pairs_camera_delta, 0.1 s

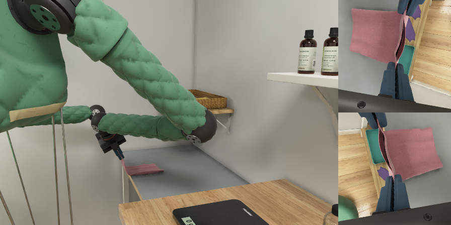R -226 205 1409, 32 78 54, 85 -48 20, 2. L -261 188 1502, 47 88 4, -86 47 -21, 2. Base. Camera 1360, 0 -98 -18

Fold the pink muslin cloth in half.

R: position x=+25 y=-9 z=+7 rotation rx=-1.0 ry=-0.8 rz=+4.5 grip=-1 | L: position x=+24 y=-9 z=+7 rotation rx=-2.2 ry=-0.8 rz=+4.6 | base forward=+0 left=+0 turn_left=+0.0
